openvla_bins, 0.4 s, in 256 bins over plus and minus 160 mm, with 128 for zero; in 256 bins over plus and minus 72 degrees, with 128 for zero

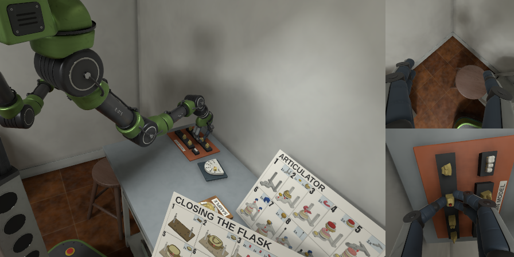R 47 51 1393, -9 83 56, -86 22 -47, 11, tips 0 -14 145, 12 14 146, -12 14 146. L -644 -163 1575, 4 34 94, 94 30 -14, 126, tips 0 75 145, 12 -74 147, -12 -74 147. Base. Camera 849, 9 -83 -56

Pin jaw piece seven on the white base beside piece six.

129 120 123 128 128 128 0 128 128 128 128 128 128 128 128 128 128 128 128 128 128 128 255 128 128 128 128 128 128 128 128 128 128 128 128
